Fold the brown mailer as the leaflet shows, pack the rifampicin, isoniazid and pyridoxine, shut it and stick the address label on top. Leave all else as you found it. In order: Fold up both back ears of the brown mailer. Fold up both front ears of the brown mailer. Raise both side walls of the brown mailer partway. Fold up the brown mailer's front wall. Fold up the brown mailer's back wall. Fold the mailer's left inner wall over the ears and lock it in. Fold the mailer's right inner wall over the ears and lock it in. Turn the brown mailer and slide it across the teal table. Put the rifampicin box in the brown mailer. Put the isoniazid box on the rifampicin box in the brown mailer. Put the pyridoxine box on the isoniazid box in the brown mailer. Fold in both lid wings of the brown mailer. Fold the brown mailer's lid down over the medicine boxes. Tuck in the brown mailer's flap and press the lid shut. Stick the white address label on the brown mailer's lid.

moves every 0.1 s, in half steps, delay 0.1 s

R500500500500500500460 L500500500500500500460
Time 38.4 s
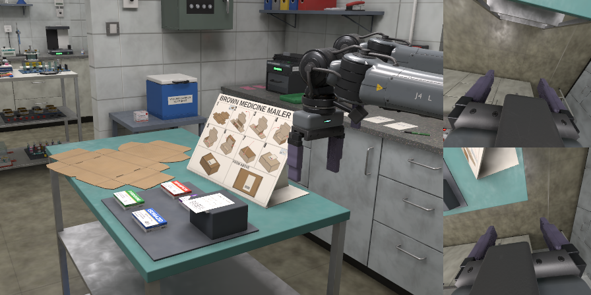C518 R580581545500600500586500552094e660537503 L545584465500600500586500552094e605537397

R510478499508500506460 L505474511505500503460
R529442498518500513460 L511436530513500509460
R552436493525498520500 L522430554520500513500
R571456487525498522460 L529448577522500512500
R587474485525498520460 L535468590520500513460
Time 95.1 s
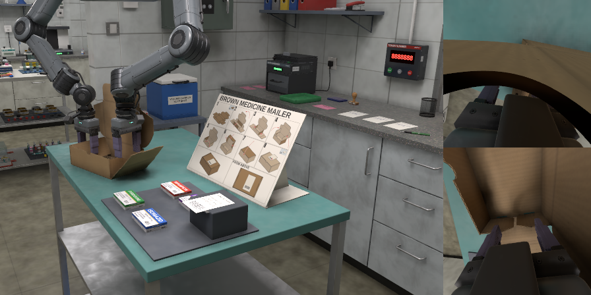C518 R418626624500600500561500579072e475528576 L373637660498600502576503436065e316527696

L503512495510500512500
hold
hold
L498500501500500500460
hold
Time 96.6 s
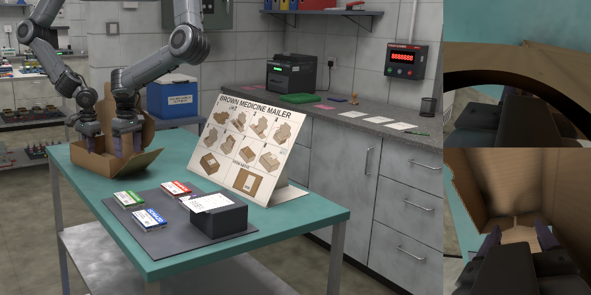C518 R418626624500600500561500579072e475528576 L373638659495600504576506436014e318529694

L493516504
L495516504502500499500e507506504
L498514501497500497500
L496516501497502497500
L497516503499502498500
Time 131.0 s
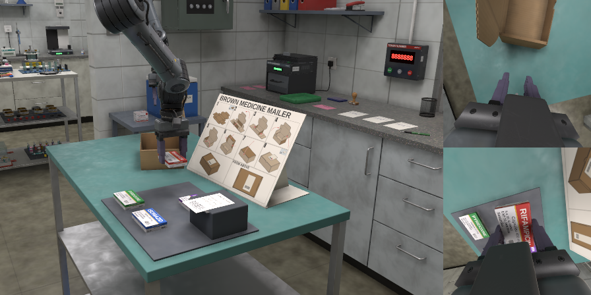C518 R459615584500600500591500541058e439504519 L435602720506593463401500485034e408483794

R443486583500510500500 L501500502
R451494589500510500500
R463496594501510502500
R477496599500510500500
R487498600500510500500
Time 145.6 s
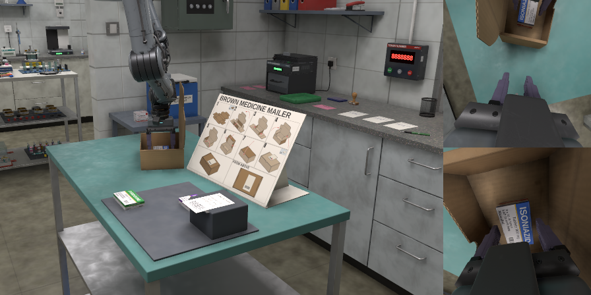C518 R442628663500600501599500517077e442542579 L435602720506593463401500485034e408483794

R497412474498490501500
R494438443498490501500
R491468413500490500500
R491488396500490500500
R489496397500492500504
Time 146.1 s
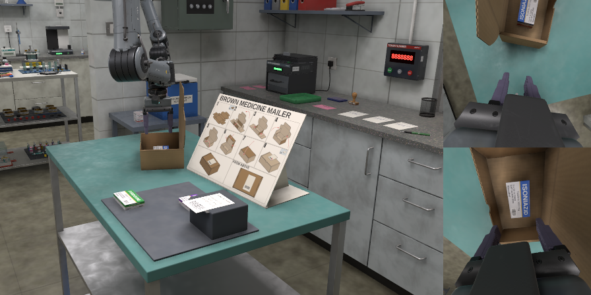C518 R440614648500600501597500525077e433539561 L435602720506593463401500485034e408483794

R488498401498492501500e532458411
R489500399498492501500e544450414
R492500400500492500500e548440415
R487500400500492500500
R487498400500492500500
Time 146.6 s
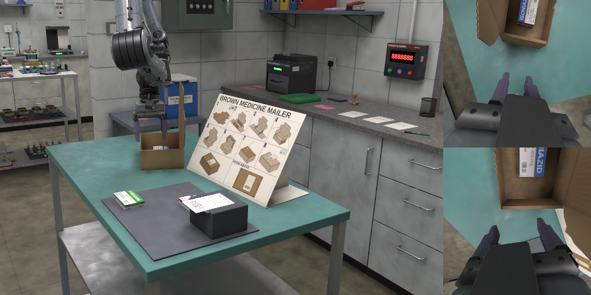C518 R437613621500600500594500533081e445523537 L435602720506593463401500485034e408483794

R487498400500492500500
R489498399500492500500
R490500401500492500500
R488498401500492500500
R487498400500492500500
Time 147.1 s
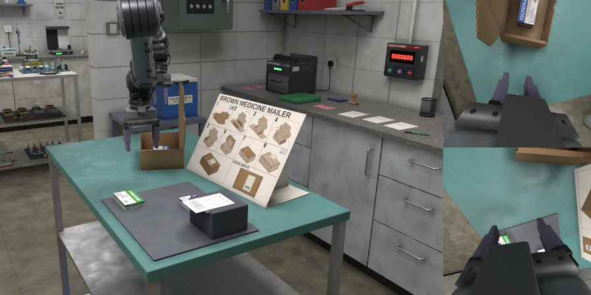C518 R434613590500600500591500541081e448502520 L435602720506593463401500485034e408483794

R489498399500492500500
R489500399500490500500
R489500399500490500500
R488506403500492500500
R492536429500492500500
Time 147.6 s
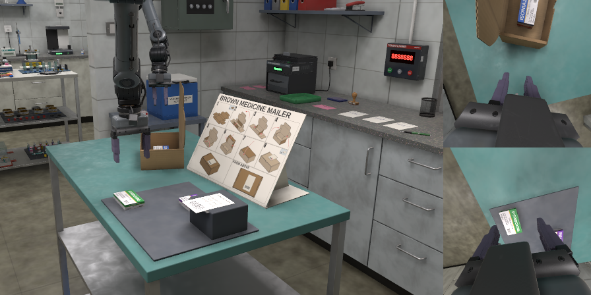C518 R431613565500600500588500548081e443485511 L435602720506593463401500485034e408483794

R495564462500492500500
R499548488
R499516496
hold
hold
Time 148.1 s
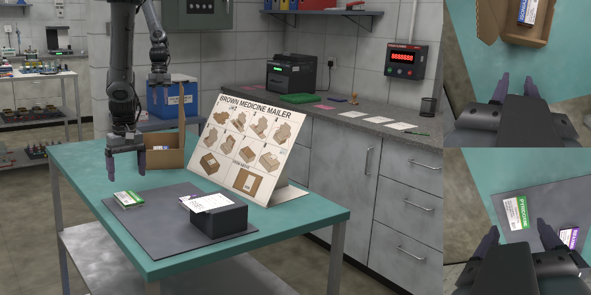C518 R430622557500600500586500551081e444489512 L435602720506593463401500485034e408483794

hold
hold
R501524502500498500496
R502550501
R503560503500500500500
R502558501e510548526
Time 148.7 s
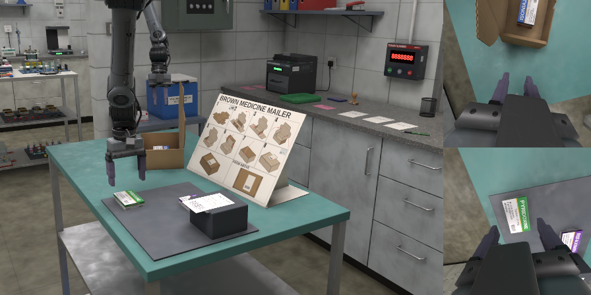C518 R430629557500600500585500552081e444496516 L435602720506593463401500485034e408483794

R500556500
R502552499500500500496
R499532498
R500510500
hold
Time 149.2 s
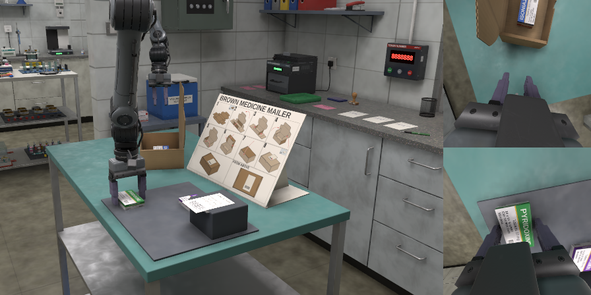C518 R431641558500600500586500552073e445505521 L435602720506593463401500485034e408483794

R500500500500500500496
hold
R500500500500500500496
hold
R500500500500500500496
